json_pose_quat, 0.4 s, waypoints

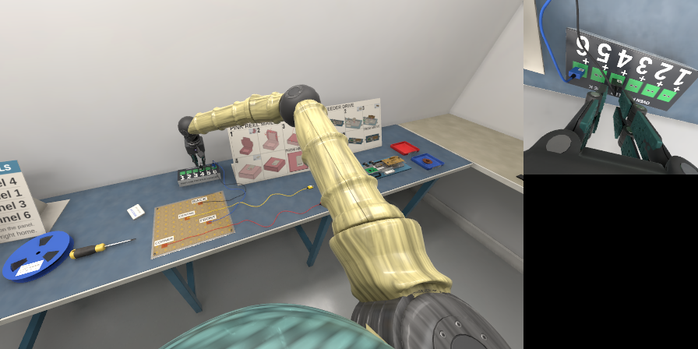R 976 -85 90, 28 -4 -96, 14 99 0, 22. Base. Head -25 41. Camera 127 -37 680, 68 -32 -66, -43 -90 0
{"arm": {"position": [0.976, -0.085, 0.090], "rotation": [0.141, 0.070, 0.987, -0.011], "gripper": 0.022}, "base": [0.000, 0.000, 0.000], "head": [-0.444, 0.716]}

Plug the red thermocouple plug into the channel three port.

{"arm": {"position": [0.951, -0.095, 0.145], "rotation": [0.152, 0.097, 0.983, -0.015]}}
